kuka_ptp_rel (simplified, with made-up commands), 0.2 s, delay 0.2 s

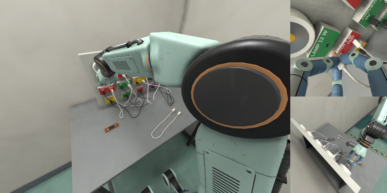R joints -13 2 90 -21 30 -156, 623 98 1055, 73 2 -68, -68 -4 -73, 6, tips 0 -8 142, 12 3 144, -12 3 144. Torso joints 87. Base. Head -31 39. Camera 75 165 1344, 66 -41 -63, -52 -85 0

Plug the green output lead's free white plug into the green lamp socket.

PTP_REL {A1 0.06, A2 0.04, A3 0.02, A4 0.05, A5 -0.08, A6 -0.06}
GRIP(0.0)
SET_index({index_x -1.1, index_y 0.3, index_z -1.0})
